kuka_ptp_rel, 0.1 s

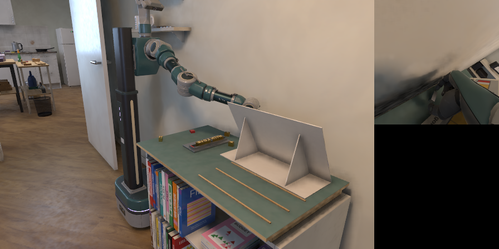R joints -22 63 34 42 72 -40 -5, 250 -822 84, 4 2 -100, 57 -82 0, 22, tips 15 21 124, 15 73 125, 6 43 74, -10 40 66, -21 40 59. Torso joints 653. Base. Camera -697 -1480 569, 55 77 -32, 81 -58 -1

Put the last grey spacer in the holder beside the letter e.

PTP_REL {A1 0.28, A2 0.00, A3 -0.27, A4 -0.08, A5 -0.09, A6 0.06, A7 0.07}
GRIP(22.5)
